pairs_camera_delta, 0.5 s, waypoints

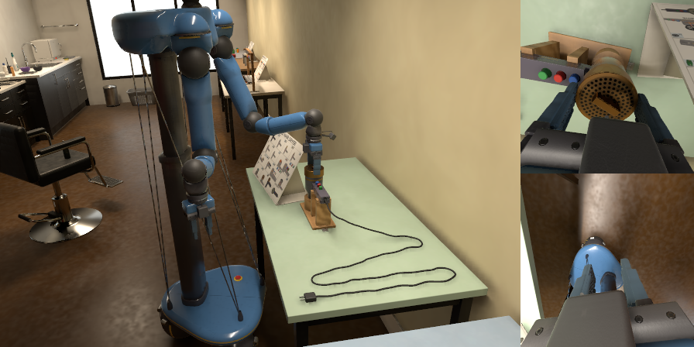R -194 196 1323, 5 91 40, -88 23 -41, 40. L 232 -24 1729, 5 92 40, -15 -39 91, 84. Base. Camera 886, -5 -92 -40

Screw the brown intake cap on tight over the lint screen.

R: position x=+0 y=+0 z=+0 | L: position x=+0 y=+1 z=+1 rotation rx=+1.5 ry=+28.6 rz=+12.4 grip=-3 | base forward=+0 left=+0 turn_left=+0.0
